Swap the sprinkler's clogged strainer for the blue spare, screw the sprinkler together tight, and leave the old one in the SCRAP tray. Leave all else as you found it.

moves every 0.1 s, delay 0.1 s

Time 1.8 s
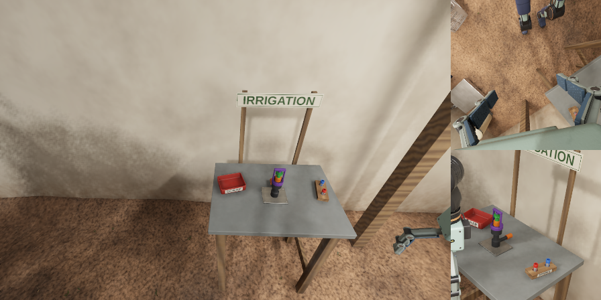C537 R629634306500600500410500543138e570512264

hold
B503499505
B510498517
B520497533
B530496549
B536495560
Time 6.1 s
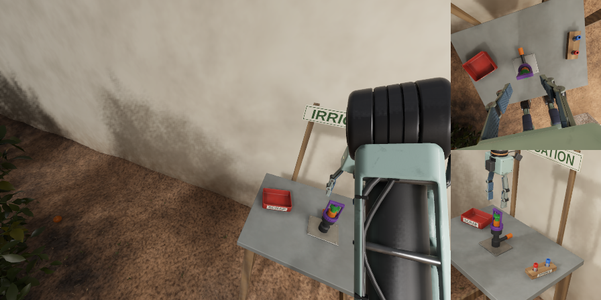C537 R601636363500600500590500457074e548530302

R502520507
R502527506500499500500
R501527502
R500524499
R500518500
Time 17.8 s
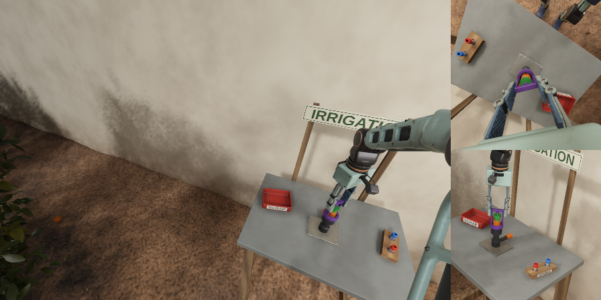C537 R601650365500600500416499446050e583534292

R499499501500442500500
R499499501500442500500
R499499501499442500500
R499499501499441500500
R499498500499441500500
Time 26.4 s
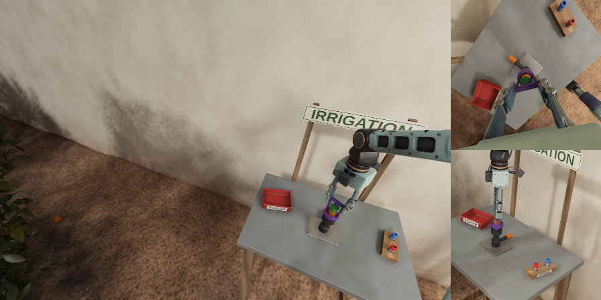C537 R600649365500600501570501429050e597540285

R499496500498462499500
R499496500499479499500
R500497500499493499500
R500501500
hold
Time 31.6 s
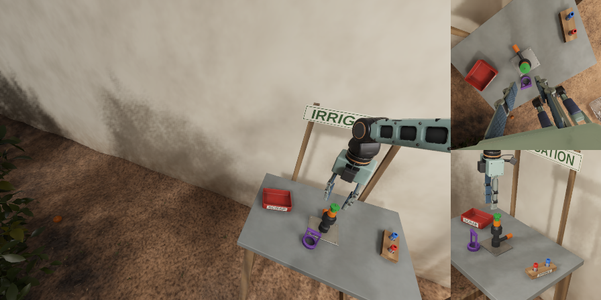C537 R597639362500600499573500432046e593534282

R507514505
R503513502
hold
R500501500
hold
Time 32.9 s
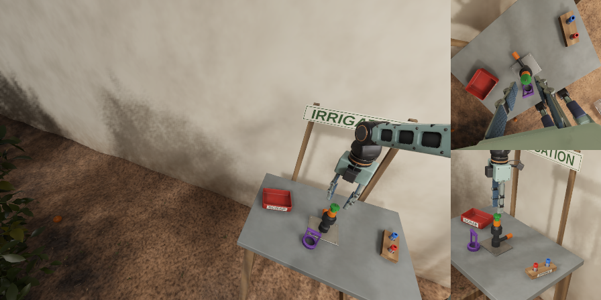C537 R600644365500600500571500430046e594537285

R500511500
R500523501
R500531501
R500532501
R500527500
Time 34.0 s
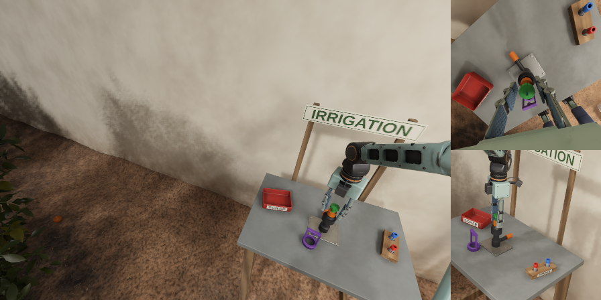C537 R600661365500600500571500430046e597545290

hold
hold
hold
hold
R500500500500500500493
R500500500500500500504
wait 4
R500489500
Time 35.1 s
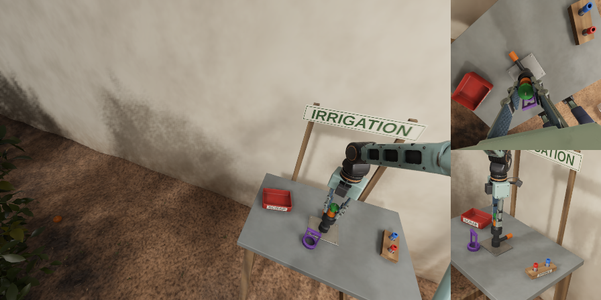C537 R600661365500600500571500430028e597545290

R500478499
R500476493e499487488
R501483485e501487484
R503493474e502485480
R503505466
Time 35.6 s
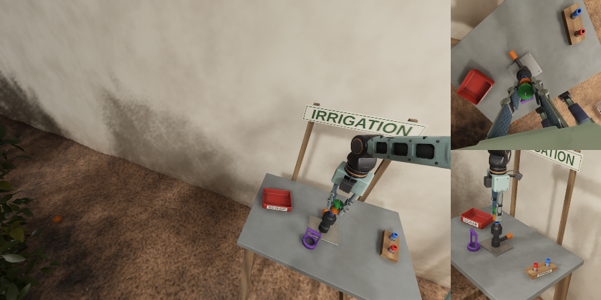C537 R600652361500600500571500430028e597537282

R504519465
R504531467
R503541476
R502546485
R501548493
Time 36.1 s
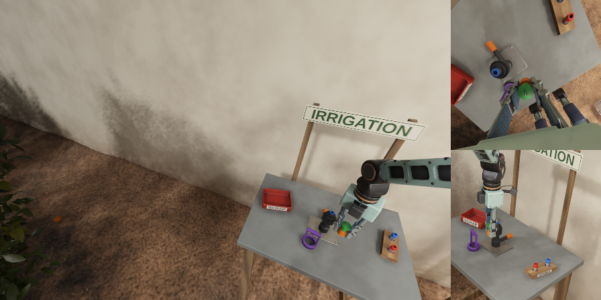C537 R602667345500600500571500430028e601540280

R500545497
R500536499
R500526501
R501518501
R501513500
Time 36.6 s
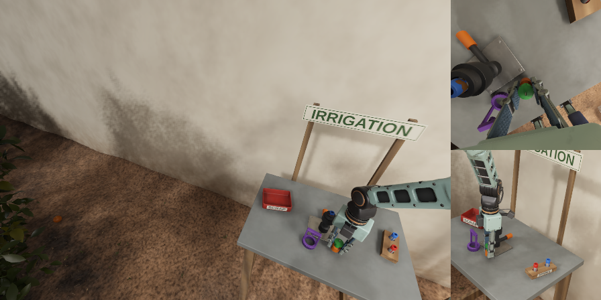C537 R602687343500600500571500430028e604550287

R500506500
hold
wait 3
R500502500
R500501500500500500515
hold
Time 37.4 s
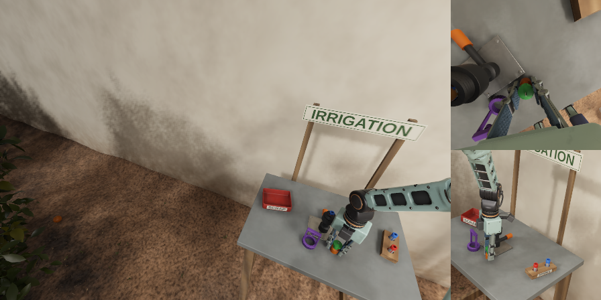C537 R602689343500600500571500430028e604550287

R499500500
hold
R500497499
R500488499
R500476500
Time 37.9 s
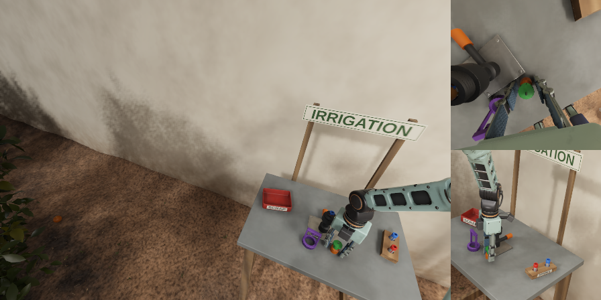C537 R602688343500600500571500430044e603549286

R500462501
R500454500
R499450502
R499450507499500500497
R498453515
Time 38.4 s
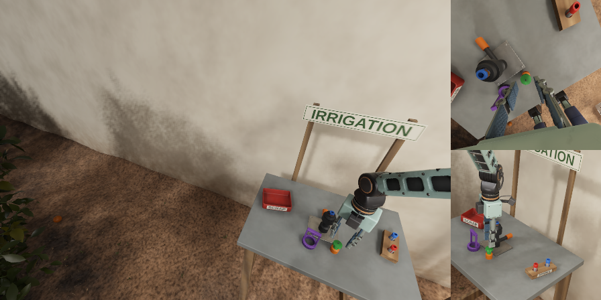C537 R602665344500600501571500430043e598536277

R497458523499500501495
R496468533
R496480539500500500500
R496494536
R497504527
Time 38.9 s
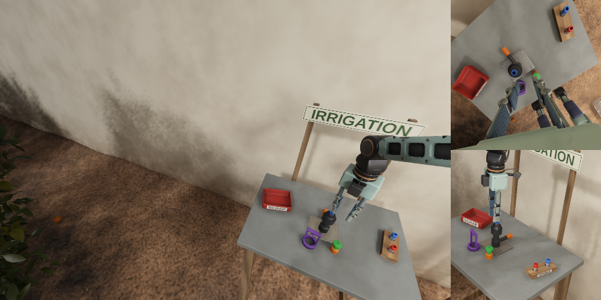C537 R600648360500600500571500430036e595537283

R499512514
R499515506501500500497
R500511502
hold
hold
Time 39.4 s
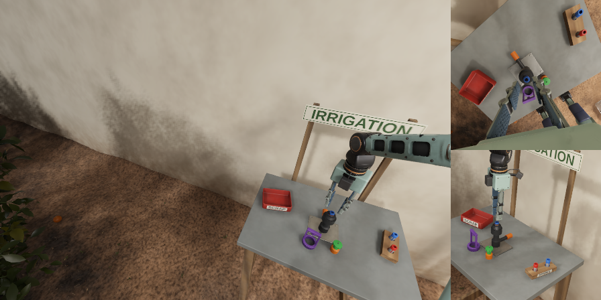C537 R600653365500600500571500430034e596541288

hold
hold
R501509499
R501518499
R500521499
R499516500
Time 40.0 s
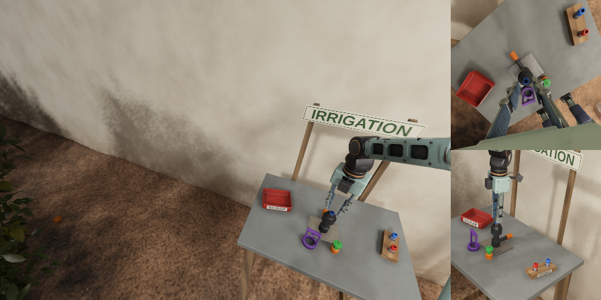C537 R600658365500600500571500430033e597544289

R500509500
Re503504500
hold
hold
hold
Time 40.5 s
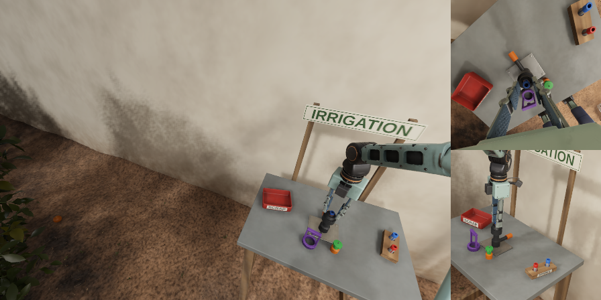C537 R600661365500600500571500430033e598545290

R499500500500500500479
hold
R500500500
hold
hold
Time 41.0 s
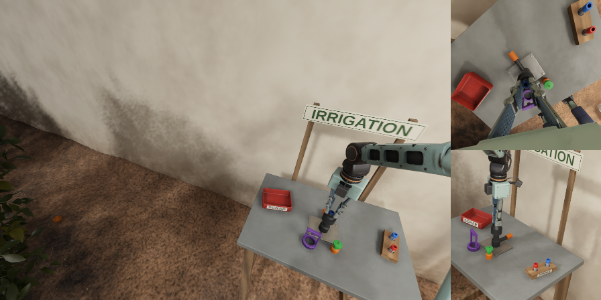C537 R600661365500600500571500430017e598545289

hold
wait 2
R500488500
R499476500
R497470501
R494471505
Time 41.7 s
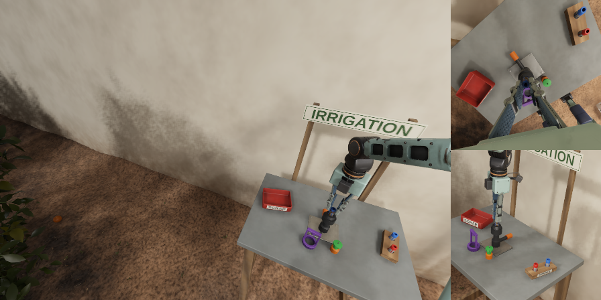C537 R600653365500600501571500430017e596541287

R485478514
R475488522
R467496529
R463499533
R462500534
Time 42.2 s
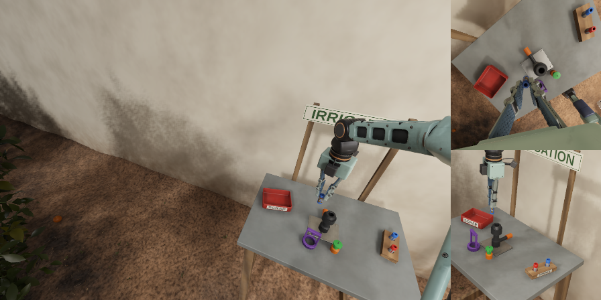C537 R586647377500600500571500430017e589543296

R461501534
R461504533
R463509532
R466518530
R471526526
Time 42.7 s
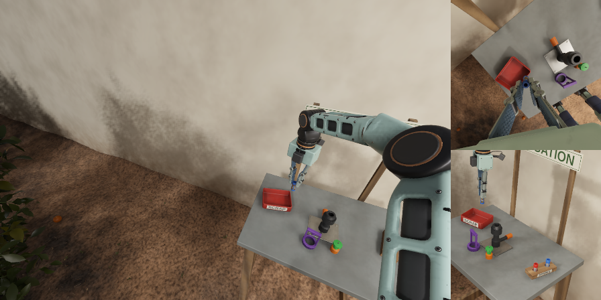C537 R566651394500600499571499430017e576554312

R478534520
R487538512
R494532506
R499521502
R500510500
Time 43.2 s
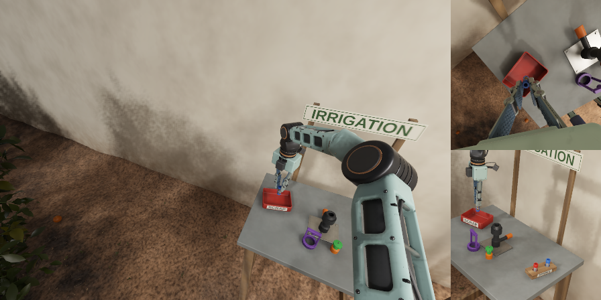C537 R559667401500600500571500430017e571566319

hold
hold
hold
hold
R500510500
R500521501
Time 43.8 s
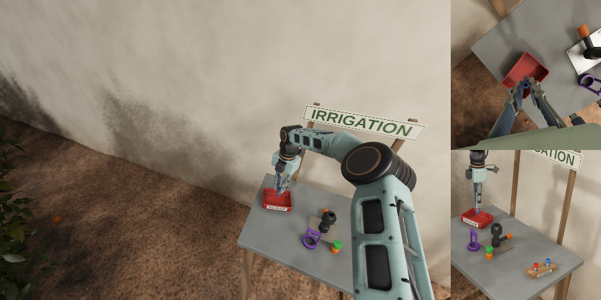C537 R559669400500600500571500430017e571567320

R500525501
R500522500
R500516500
R500512500
hold
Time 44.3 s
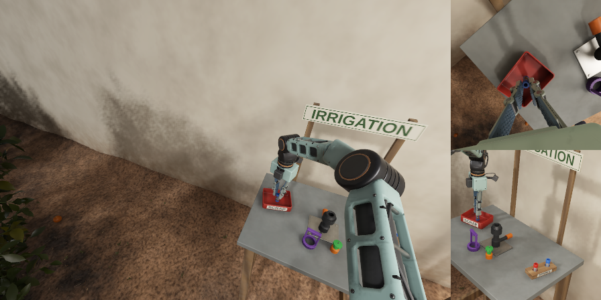C537 R559680401500600500571500430017e571573322

hold
R500502500
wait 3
R500501500500500500515
R500500500
hold
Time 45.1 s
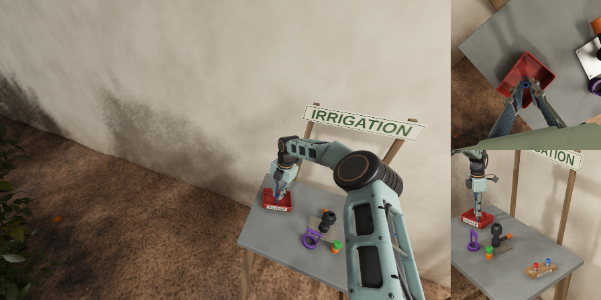C537 R559680401500600500571500430025e571573322

hold
R500498500e504500498
R500487500
R502474499
R508462495500501500500
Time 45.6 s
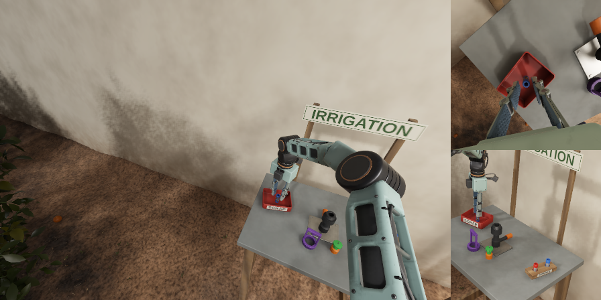C537 R559677400500600500571500430032e572570320

R516457491
R528462486500502500500
R538471482500503500500
R545483479499504501500
R549492477499504501500
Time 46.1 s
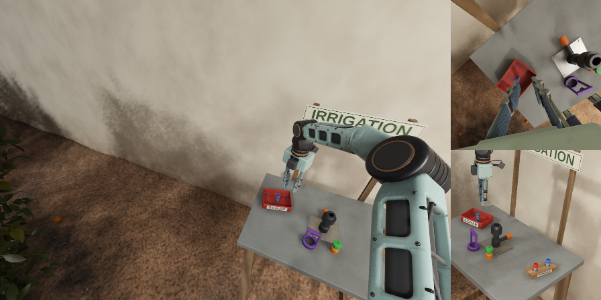C537 R573658394500600501569500427032e582556310

R549498477499504500500
R548500477499504500500
R549500477499504500500
R551500477500504500500e524499479
R549500477500504500500e522500480
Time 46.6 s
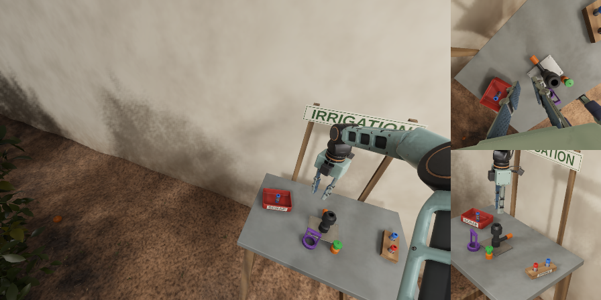C537 R600657382500600500563500422032e595553299

R547500477500504500503e520501482
R548500477500504499500
R550501476499504499500
R548500477499503500500
R548500478500503500500
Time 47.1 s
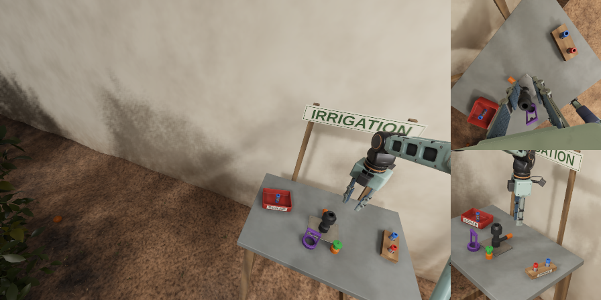C537 R626657369500600500557500418035e604554290

R548500477500504500500
R549501477500504500500
R548505478500504500500
R547511478500504499500
R536523483500503499500
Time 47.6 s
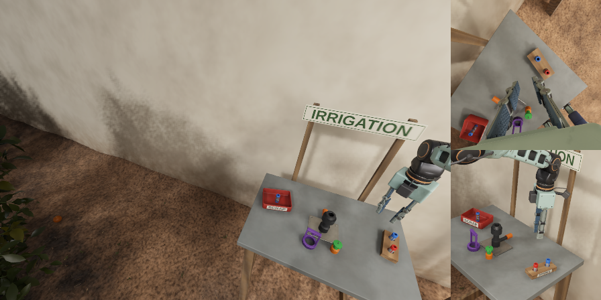C537 R653658357499600500551501414035e613562284

R525531488500502499500
R513530494
R506522498
R501511501
hold
